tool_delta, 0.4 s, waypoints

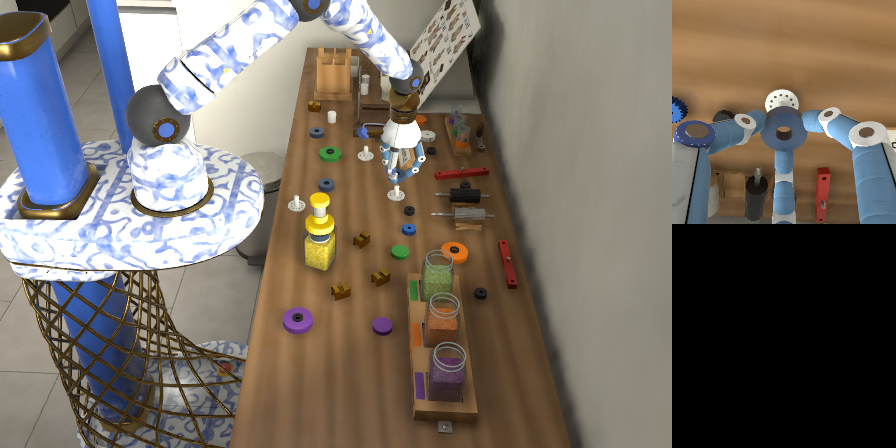R 157 874 1265, 0 100 1, 40 -1 92, 34, tips 0 -25 146, 22 13 146, -21 12 146. Base. Camera 943, 1 63 77, 100 -1 0

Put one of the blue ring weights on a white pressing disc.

R496499507500499498486t500510496i486492493m513493494 B500500500
